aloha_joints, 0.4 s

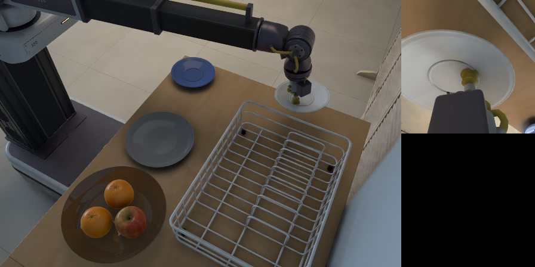R joints -7 92 207 241 -2 -81 43, 1006 115 97, 18 -1 -98, -57 -82 -10, 0. Torso joints 610. Camera 1085 -587 809, -29 53 -80, 88 48 0
[-0.126, 1.599, 0.207, 0.241, -0.030, -1.416, 0.744, 0.00, 0.610]

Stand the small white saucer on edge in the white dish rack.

[-0.107, 1.638, 0.205, 0.239, -0.130, -1.418, 0.701, 0.00, 0.610]
